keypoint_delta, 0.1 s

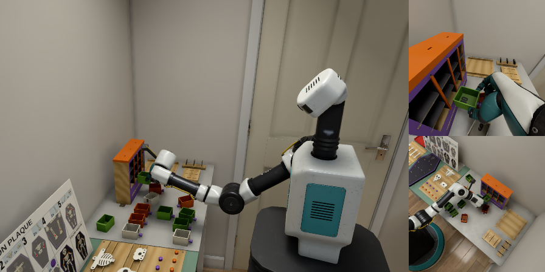R -215 718 1196, -53 84 14, 26 0 97, 25, tips 15 20 124, 15 73 125, 6 45 62, -10 42 56, -22 42 51. Base. Camera 831, 2 39 92, 100 -5 0

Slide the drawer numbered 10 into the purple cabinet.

R499499499504500515496500485t501516497i502485497m500499501r500500500l500500500 B500500500
